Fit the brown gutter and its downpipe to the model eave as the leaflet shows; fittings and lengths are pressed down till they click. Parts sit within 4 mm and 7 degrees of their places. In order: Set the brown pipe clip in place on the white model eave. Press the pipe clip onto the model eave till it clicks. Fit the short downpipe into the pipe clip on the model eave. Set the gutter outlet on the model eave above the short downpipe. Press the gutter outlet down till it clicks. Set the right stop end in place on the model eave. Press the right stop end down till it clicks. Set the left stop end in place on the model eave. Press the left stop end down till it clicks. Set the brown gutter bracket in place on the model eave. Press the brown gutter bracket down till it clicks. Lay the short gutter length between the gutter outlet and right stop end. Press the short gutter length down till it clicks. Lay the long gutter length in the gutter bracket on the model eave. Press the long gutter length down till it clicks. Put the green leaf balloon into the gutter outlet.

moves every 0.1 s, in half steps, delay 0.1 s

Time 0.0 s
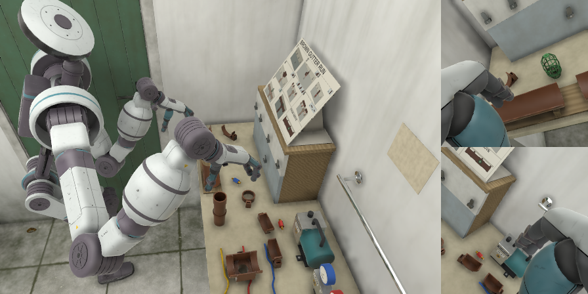C542 R512679413501600500592499540119t521486652i530630654m506630655e419705364 L452741555500600500408500460119t521514652i530370654m506370654e369779528

hold
R500502500 L500502500
Re497500501 Le489496500
R500504500e493496502 L500502500e478490501
Re490492503 L500502500e468482501
Re486492504 Le458478504
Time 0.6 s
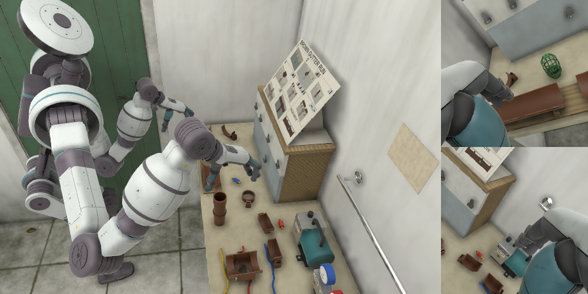C542 R512679413501600500592499540119t521486652i530630654m506630655e418705364 L452741555500600500408500460119t521514652i530370654m506370654e367778528

Re485490505 Le454472505
Re483486505 Le449468505
Re481486506 Le447464505
R499504502e481484506 Le449464507
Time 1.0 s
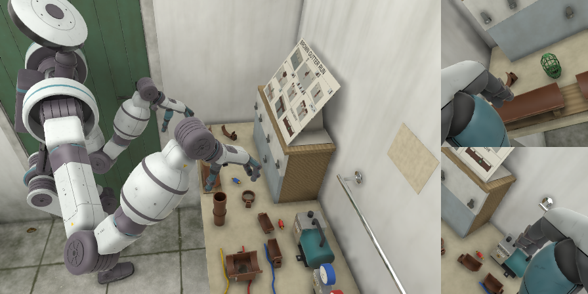C542 R512679413501600500592499540119t521486652i530630654m506630655e415703365 L452741555500600500408500460119t521514652i530370654m506370654e359773529

Re481484506 Le453464507
R500502500e483484507 Le457466506
R500498500e485486505 L499500502e464470504
Re488488504 L499498502e473474505
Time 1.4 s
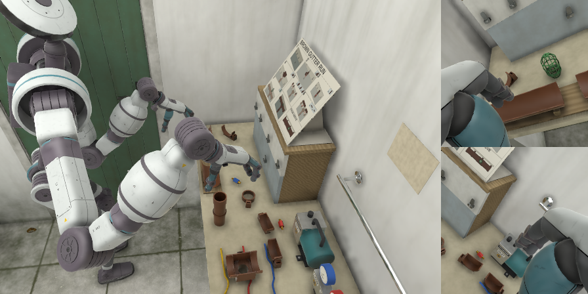C542 R512680413501600500592499540119t521486652i530630654m506630655e411699366 L452741555500600500408500460119t521514652i530370654m506370654e348764531

R500500500 L500498500e482482504
Le490490503
hold
hold
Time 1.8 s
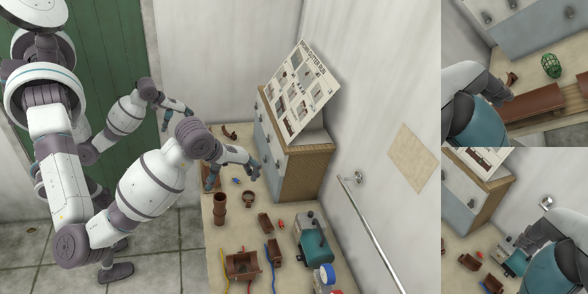C542 R512679413501600500592499540119t521486652i530630654m506630655e410698366 L452741555500600499408499460119t521514652i530370654m506370654e346761531

hold
hold
hold
hold
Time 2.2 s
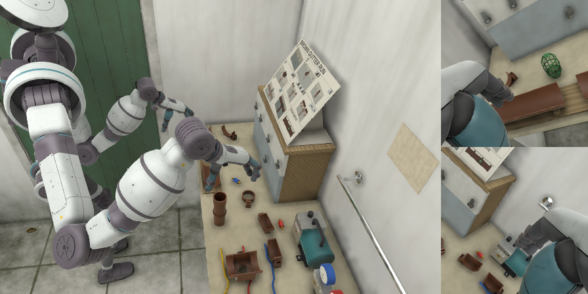C542 R512680413501600500592499540119t521486652i530630654m506630655e410698366 L452741555500600499408500460119t521514652i530370654m506370654e346762531

B500497498
B499492494
B498486490
B497481485
B496476482
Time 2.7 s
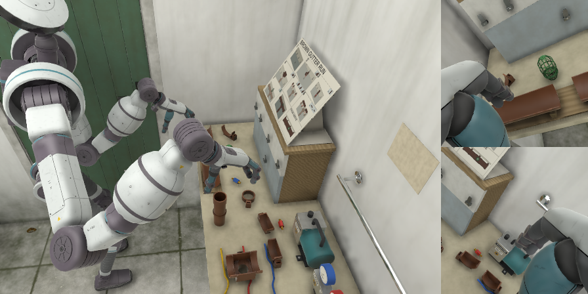C542 R512679408501600499592499539119t521486652i530630654m506630655e408698362 L454741552500600499408500462119t521514652i530370654m506370654e347762529

B495471478
B495467476
B494464473
B494463471
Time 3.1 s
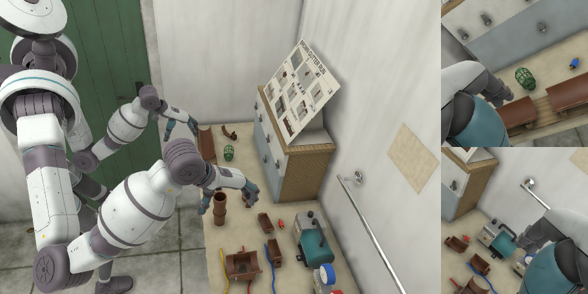C542 R508679387501600500594499533119t521486652i530630654m506630655e402698348 L458741533500600499406500467119t521514652i530370654m506370654e351762517

B493461470
B493461470
B493461471
B494463472
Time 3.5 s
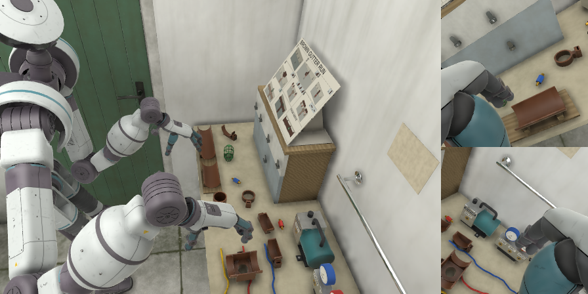C542 R500679354501600500597499524119t521486652i530630654m506630655e390698322 L464741504500600500403500476119t521514652i530370654m506370654e355762496

B495465474
B495469476
B495472479
B496477482
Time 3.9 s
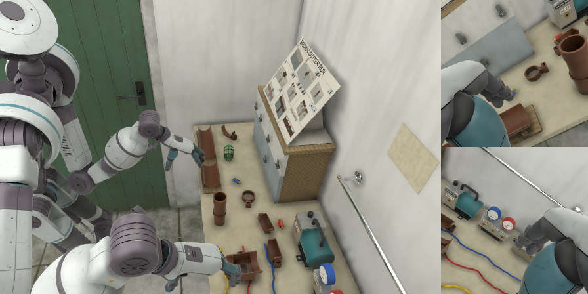C542 R493680331501600500598499518119t521486652i530630654m506630655e382698310 L466741483500600500402500482119t521514652i530370654m506370654e357762485

B497482486
B498488490
B499493495
hold
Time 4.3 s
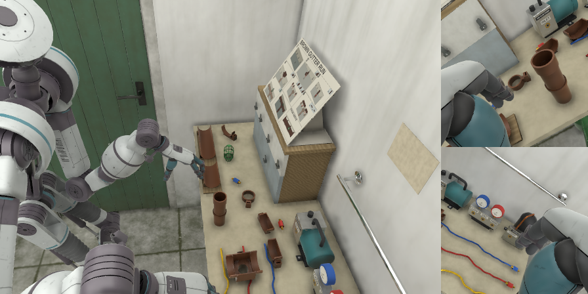C542 R487680317501600500599499514119t521486652i530630654m506630655e375698300 L467741470500600500401500486119t521514652i530370654m506370654e358762476

hold
hold
hold
hold
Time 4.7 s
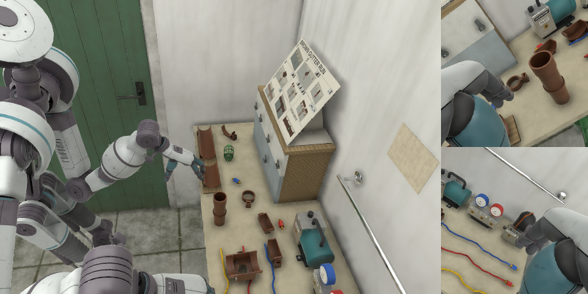C542 R487679317501600500599499514119t521486652i530630654m506630655e375698299 L467741470500600500401500487119t521514652i530370654m506370654e358762476

hold
R500500500
hold
hold
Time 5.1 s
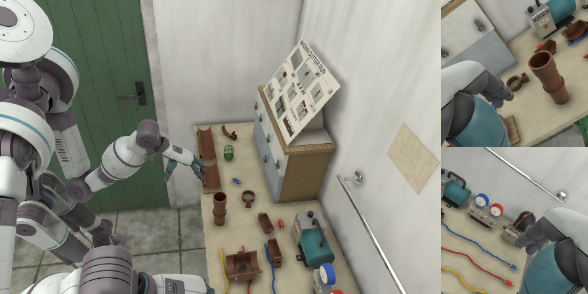C542 R486679316501600500599499514119t521486652i530630654m506630655e375698299 L467741470500600500401500487119t521514652i530370654m506370654e358762476

hold
hold
Ri498500500m500490500
Ri496500500m500463493
Ri493500499m501436468
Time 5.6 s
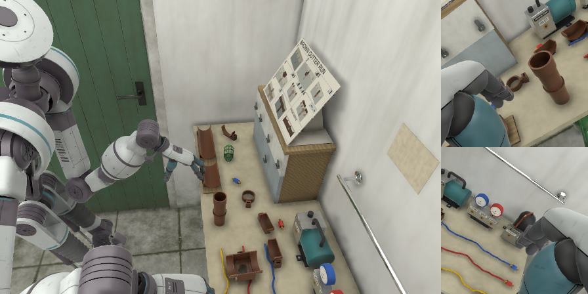C542 R486679316501600500599499514119t521486652i529630654m506623654e375698299 L467741470500600500401500487119t521514652i530370654m506370654e358762476

Ri494500499m502441450
Rm503468451
hold
hold
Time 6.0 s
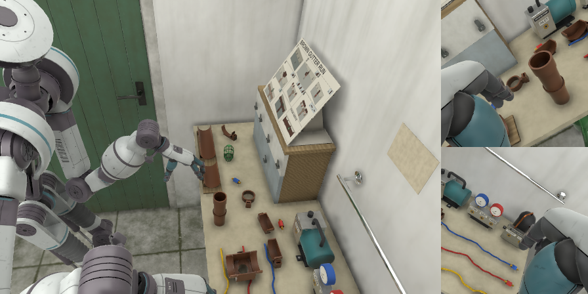C542 R486679316501600500599499514086t521486652i522629653m508556605e375698299 L467741470500600500401500487119t521514652i530370654m506370654e358762476

Rm501499496
hold
hold
hold
R504488512498500499500t500502500i499491502 L493510513e497510533
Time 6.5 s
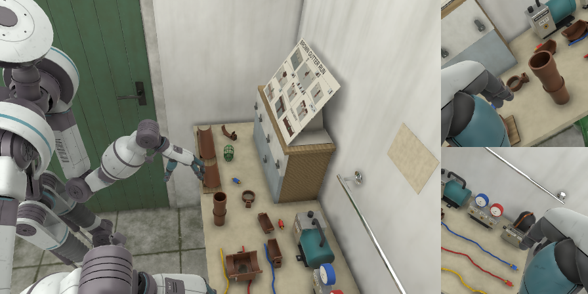C542 R486679316501600500599499514085t521486652i522629653m509554593e375698299 L467741470500600500401500487119t521514652i530370654m506370654e358762476

R509478529494502500500t500505501i500488502 L485520529e490522571
R519490560492504499500t500508501i500487501 L476534551e479530612
R526512588490504499500t500509501i500489500 L470542566e468528637
R530538602490504499500t500510500i500490500 L464552576e458524666
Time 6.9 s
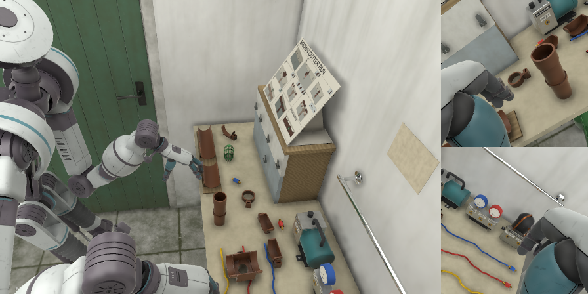C542 R488677321501600496599499512073t522492653i522617655m509554593e377693298 L464744474500600500401500487119t521514652i530370654m506370654e356765488

R532546601491504497500t500510500i500490500 L464554578e454512683
R533556599492504497500t500510500i500489500 L461558580e448498694
R533554599494502498500t500510500i500489500 L462554578e440486668
R527548590494502498500t500511500i500489500 L468546567e437484611
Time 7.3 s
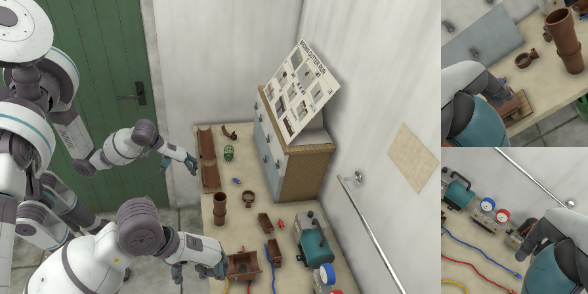C542 R495686341501599489600500509054t522504653i522603654m509554593e380687296 L457755490500600500401500487119t521514652i530370654m506370654e347768523

R525544579494502498500t500511500i501490500 L472540554
R524542570494502498500t500511500i500495500e551510518 L478530543
R526546575496502499500t500511500i500496500e569558539 L483524536
R529548585496502499500t500505500i499500500e578580555 L488520528
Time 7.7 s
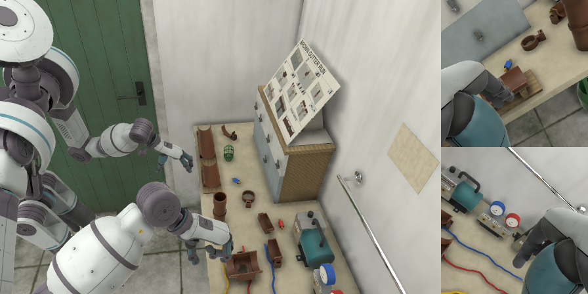C542 R500695357502599484600500508034t522518653i522591654m509554593e388680296 L451763501500600499401500487119t521514652i530370654m506370654e335765540

R532552594492502499500t500508499i501488498m500500499
R533548599490502499500t500499500i500499500m499500500 L498502506
R531556602490504499500t500501500
R530556600492504499500t500507499i500496499
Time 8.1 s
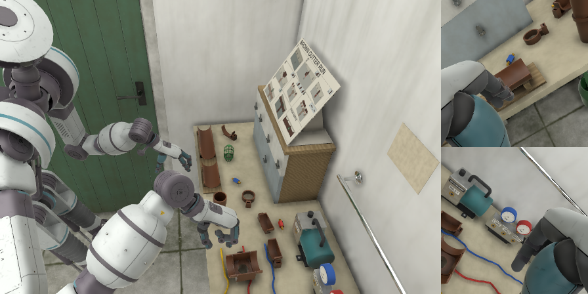C542 R506705375502598480600500506022t522526653i523584654m509554592e404696308 L449766505500600499401499487119t521514652i530370654m506370654e331764542

R531556598492502499500t502524495i504477494m500500497
R531556598492502499500t500500501i500502501m501500500
R530556600492504499500t499493502m500500501
R532554601490504499500
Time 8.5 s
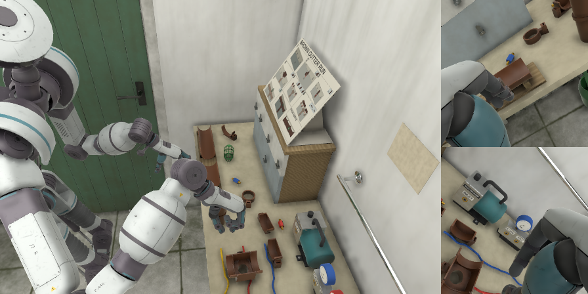C542 R513718397501596474600500503011t522535652i524580654m509554592e422711329 L449766505499600500401499487119t521514652i530370654m506370654e331764542

R532554601490502499500
R531556598492502499500
R531556598492504499500
R531556598492504499500e546524591 L500500500
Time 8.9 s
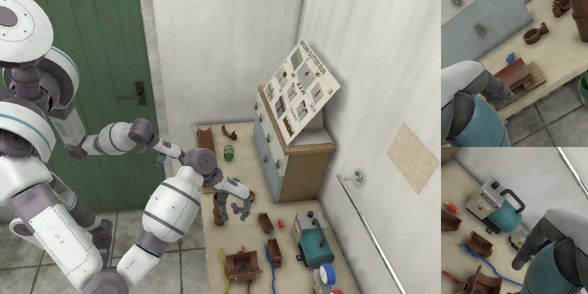C542 R519727414501595468600500501022t521528653i523588655m508554593e431717343 L449766505499600500401499487119t521514652i530370654m506370654e331764542

R530556600492502499500e544520590
R533556599492502499500e540518591
R530556600492502499500e533518597
R531554598492502499500e531512598
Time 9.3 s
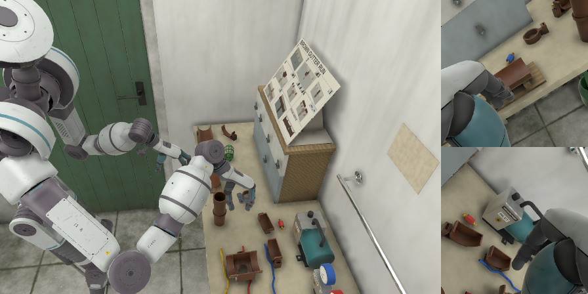C542 R525739434499593463600500498022t521528653i523588655m508554593e440722362 L449766505499600500401499487119t521514652i530370654m506370654e331764542

R531556598492502499500e528510599
R531558598492504499500e526508600
R531558598492504497500
R532560596492502497500
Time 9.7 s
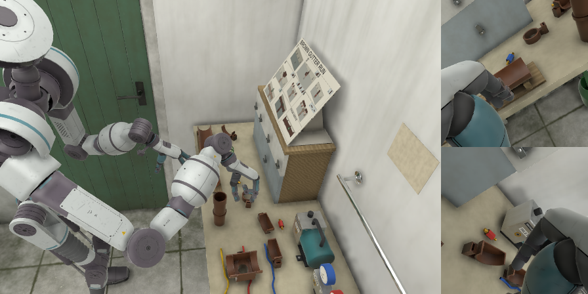C542 R532751456497590456600500495022t521528653i523588655m508554593e447724388 L449766505499600500401499487119t521514652i530370654m506370654e331764542

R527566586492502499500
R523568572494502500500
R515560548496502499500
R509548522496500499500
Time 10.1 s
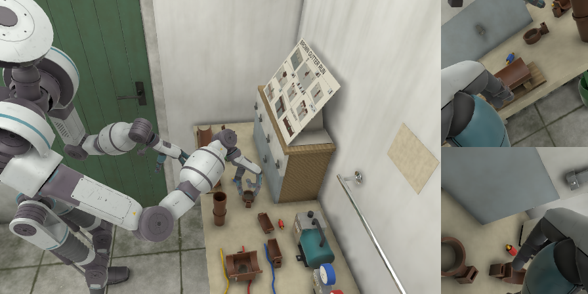C542 R537762471496587451600500493022t521528653i523588655m508554593e449724403 L449766505499600500401499487119t521514652i530370654m506370654e331764542

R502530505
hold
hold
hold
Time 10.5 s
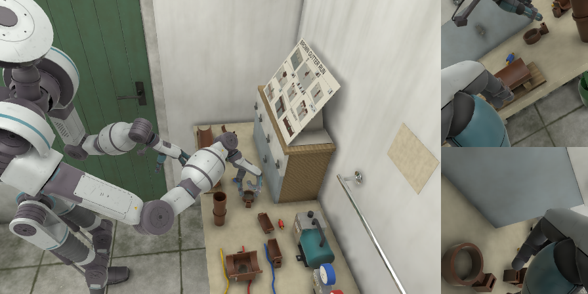C542 R538769474497586450600500493022t521528653i523588655m508554593e448725408 L449766505499600499401499487119t521514652i530370654m506370654e331764542

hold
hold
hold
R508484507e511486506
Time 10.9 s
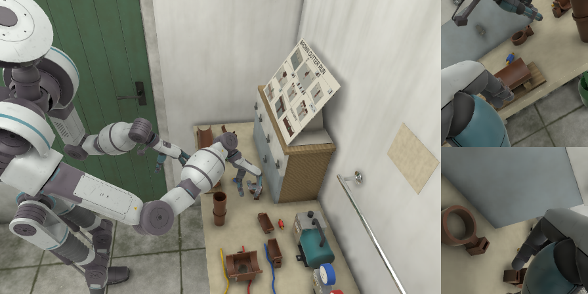C542 R538769474497587450600500493022t521528653i523588655m508554593e448725408 L449766505499600499401499487119t521514652i530370654m506370654e331764542

R517470517e519476517
R537472539
R549496554
R543516547500498500500
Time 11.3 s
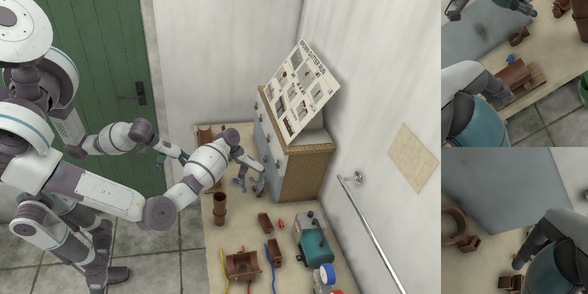C542 R542765477497587450600500493022t521528653i523588655m508554593e451721412 L449766505500600500401500487119t521514652i530370654m506370654e331764542

R526526528
R508524507
hold
hold
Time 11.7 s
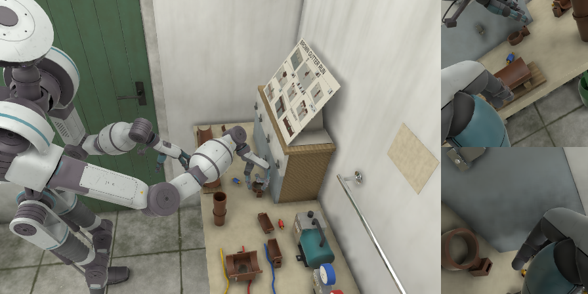C542 R548769484497586450600500494022t521528653i523588655m508554593e452718422 L449766505499600499401499487119t521514652i530370654m506370654e330764542

R500502500500498500500
hold
hold
R485496507506506500500t500498500i499502500
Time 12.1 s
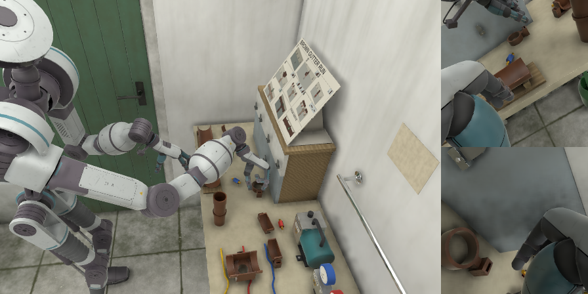C542 R548769483497586450600500494022t521528653i523588655m508554593e452718421 L449766505499600499401499487119t521514652i530370654m506370654e331764542

R467494514515514499500t500495500i499505500
R450492520522520497500t500491500i499508500
R445492523525524496500t500490500i499510500
R449492524525526494500t500489500i499511500
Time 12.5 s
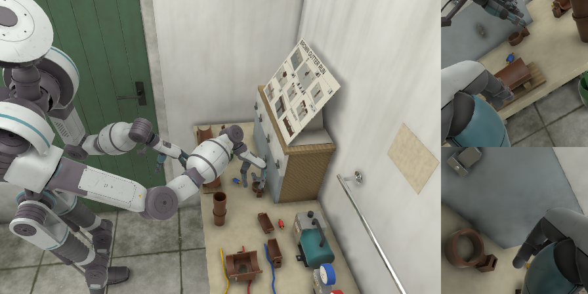C542 R542768486495591458599500487030t521523653i522593655m508554593e449722420 L449766505499600499401499487119t521514652i530370654m506370654e331764542

R455494524525526494500t501489500i500511500e477528500
R467498520525526494500t500491500i500508500
R479500518526526492500t500495500
R491502518524526492500
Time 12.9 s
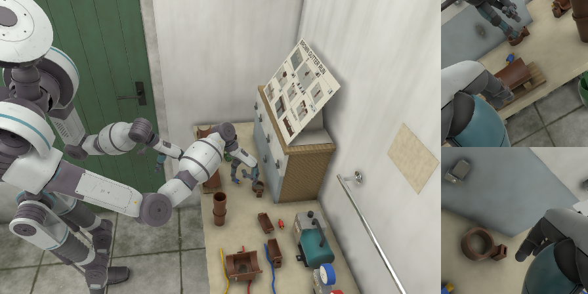C542 R533767492493597477595499469050t521510654i521606655m508554593e444728419 L449766505500600499401499487119t521514652i530370654m506370654e331764542

R503502516523526489500
R516504514523526489500
R526508511524526487500
R537508509524526485500
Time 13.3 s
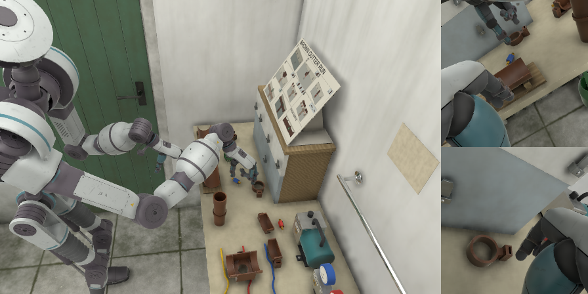C542 R534768496498600497587500451052t521508654i521608655m508554593e439733423 L449766505499600499401499487119t521514652i530370654m506370654e331764542

R548510509522524485500
R557514506521524482500
R561512507519524481500e506492519
R552512504516522485500e508490513
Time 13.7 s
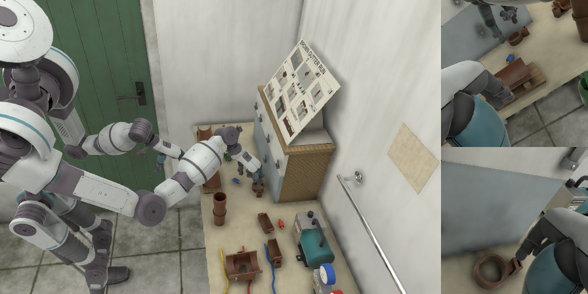C542 R543769498508599511578501438052t521508654i521608655m508554593e438733426 L449766505500600499401499487119t521514652i530370654m506370654e331764542

R541508504513516488500e513486505
R523504502507508492500e509490499
hold
hold
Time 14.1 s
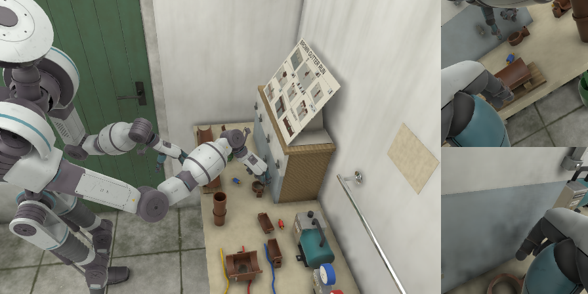C542 R552771499518597518571500429052t521508654i521608655m508554593e441730428 L449766505500600499401499487119t521514652i530370654m506370654e331764542

hold
hold
R501518498
R501538498501502498500
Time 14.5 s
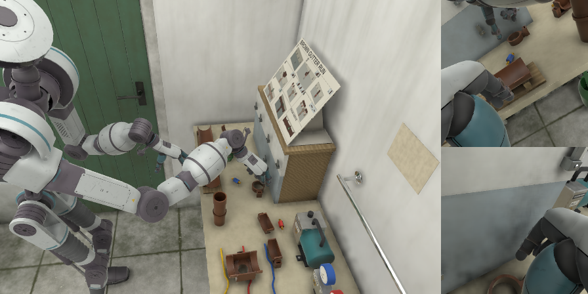C542 R552771499518597518571500429052t521508654i521608655m508554593e441730427 L449766505499600499401499487119t521514652i530370654m506370654e331764542

R501552498
R502546501
R500542500e506496496
R497538501e513490488
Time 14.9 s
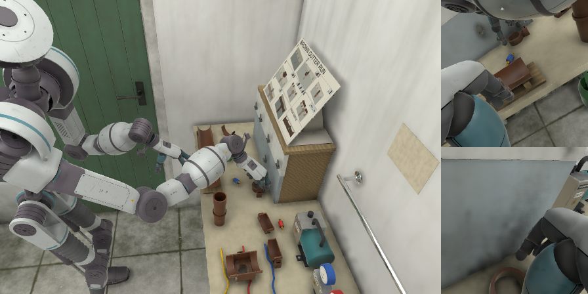C542 R552780499519597518570500429052t521508654i521608655m508554593e439732428 L449766505500600499401499487119t521514652i530370654m506370654e331764542

R501522498e512490489
Re506496496
hold
Rt500501500i500501500
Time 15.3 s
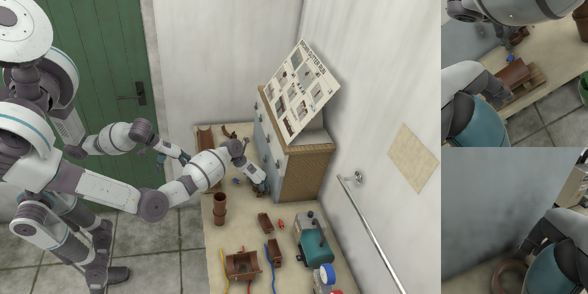C542 R552785499519596518570500429052t521508654i521608655m508554593e441730427 L449766505499600499401499487119t521514652i530370654m506370654e331764542

Rt500504500i500498500
hold
Rt500504500
Rt500503500i500498500
Rt500503500
Rt500503500i500498500
Rt500503500i500498500
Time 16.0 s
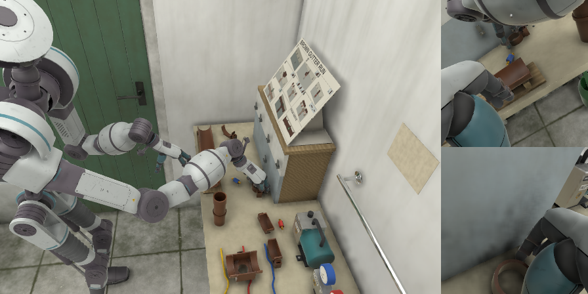C542 R552785499519596518570500429044t521515654i521604655m508554593e441731426 L449766505499600499401499487119t521514652i530370654m506370654e331764542

Rt500503500i500498500
Rt500503500i500497500
Rt500503500
Rt500503500i500497500
Rt500504500i500496500
Ri500496500
Rt500500499i500500499
Rt501507499i501492499m500500498
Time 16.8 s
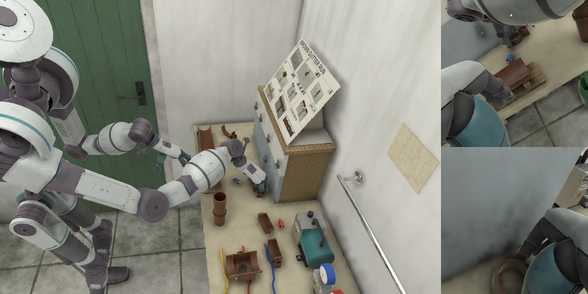C542 R552785499519596518570500429037t521520654i521599655m508554593e441731426 L449766505499600499401499487119t521514652i530370654m506370654e331764542

Rt501516498i502484498m501499496
Rt502521497i503480498
Ri502481497m500500496
R500490500t501522496i502478497m500500496
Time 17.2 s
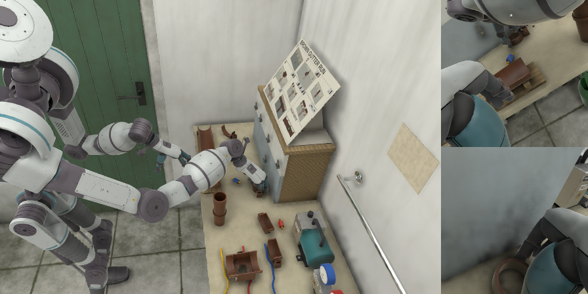C542 R552785499519596518570500429034t521521653i522598655m509553589e441731426 L449766505499600499401499487119t521514652i530370654m506370654e331764542

R500476500m500500496
R500462500m500500496
R500458500
R500464500m500500496
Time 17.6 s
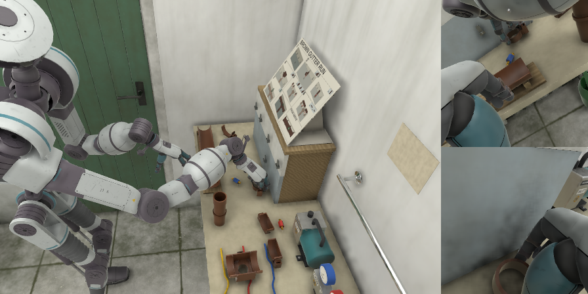C542 R552779499519596518570500429033t521522653i521598655m509554583e441730426 L449766505500600499401499487119t521514652i530370654m506370654e331764542

R500472500
R500486500
Rm500502498
hold
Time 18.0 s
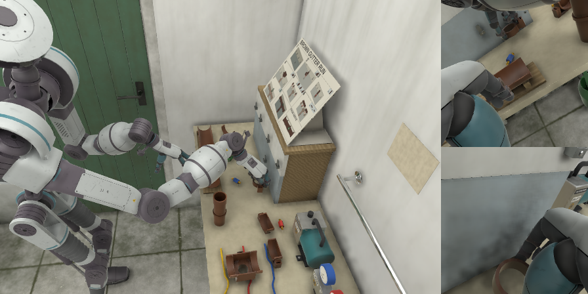C542 R552775499519596518570500429033t521522653i521598655m509554580e442729425 L449766505499600499401499487119t521514652i530370654m506370654e330764542

hold
R482498491500494500500
R462496482499484502500
R437498469499474502500e474540412
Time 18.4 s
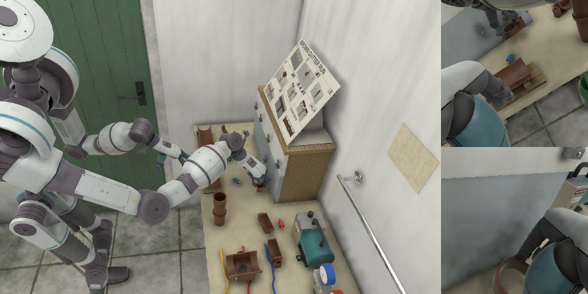C542 R550774498518596519572500431034t521522653i521598655m509556579e441730424 L449766505499600499401499487119t521514652i530370654m506370654e331764542

R424494462500466500500e468540393
R414496456499462502500e461540384
R411494458499460502500e460532386
R413498458499460502500e461524390
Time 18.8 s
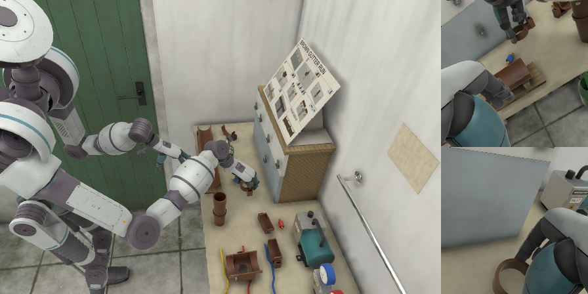C542 R532773490513597521588499452034t521522653i521598655m509556579e433740399 L449766505499600499401499487119t521514652i530370654m506370654e331764542

R419502460499460502500e461514395
R427512466499460502500e465506402
R436522471499462502500e470502413
R457530478501468503500
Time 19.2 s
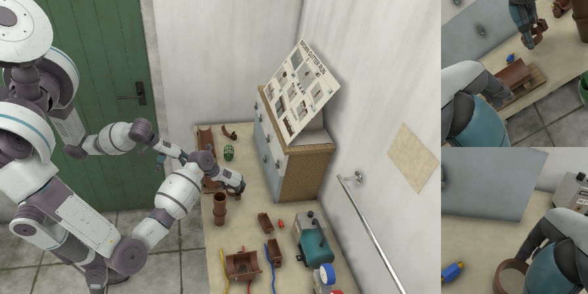C542 R517775483507597523597498477034t521522653i521598655m509556579e426742380 L449766505499600499401499487119t521514652i530370654m506370654e330764542

R477532488501476503500
R493520495501486503500
R496510499
hold
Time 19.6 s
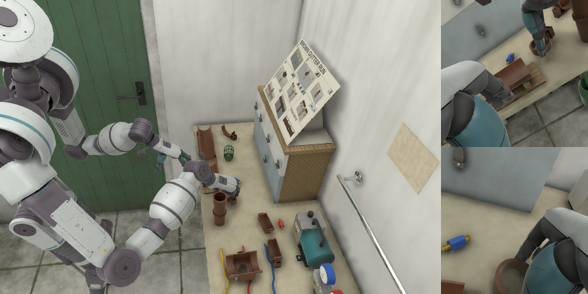C542 R513780482503597524599500488034t521522653i521598655m509556579e424742374 L449766505500600499401499487119t521514652i530370654m506370654e331764542

hold
hold
R500514500500502500500
R500528500
R499532502500502500500
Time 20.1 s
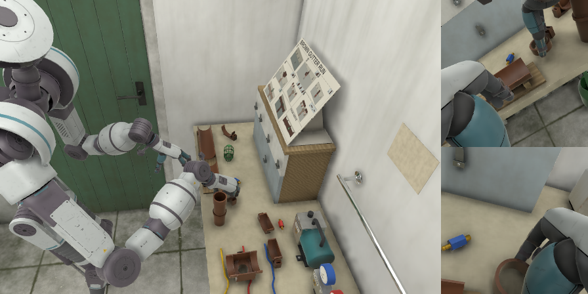C542 R513780481503597524599500488034t521522653i521598655m509556579e423742374 L449766505500600499401499487119t521514652i530370654m506370654e331764542

R500520500
R500508500
R500504500
hold
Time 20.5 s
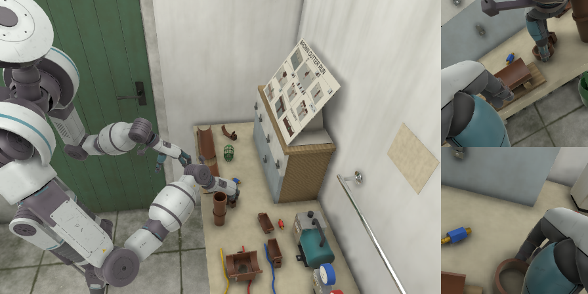C542 R513785482503597524599500487034t521522653i521598655m509556579e422743375 L449766505500600499401499487119t521514652i530370654m506370654e331764542

hold
Rt501511499i502489499
Rt500499500i500499500
Ri500501500
hold
Rt499500500i500501500
Rt500499500i500501500
Rt500495500i500504500m500500501
Rt500489500i500509500m500499506
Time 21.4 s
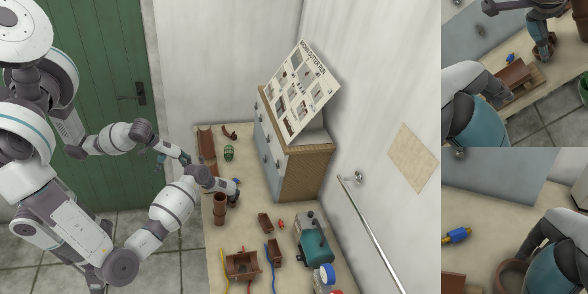C542 R513785482503597524599500487038t521519653i521601655m509556579e422743375 L449766505499600499401499487119t521514652i530370654m506370654e331764542

Rt500485500i500512500m500498509
Rt500487499i500510499m500499509
Rt500491499i500502500m500500507
Rt500499500i500497500m500501505
